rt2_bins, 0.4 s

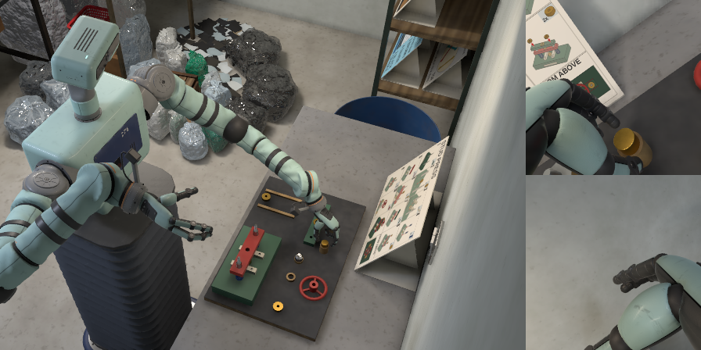R 464 -220 662, 65 71 -28, 71 -69 -9, 81, tips 13 -10 103, 18 89 104, 3 90 105. L 597 236 66, 2 -26 -97, -100 -7 0, 23, tips 13 -15 105, 13 -64 106, 5 -37 62. Base. Camera 892 -830 1608, -29 60 -75, 90 44 1

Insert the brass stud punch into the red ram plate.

0 128 128 128 128 128 128 0 128 128 128 128 128 128 128 128 128 128 127 125 128 128 128 190 128 127 128 128 127 129 128 128 128 128 128 128
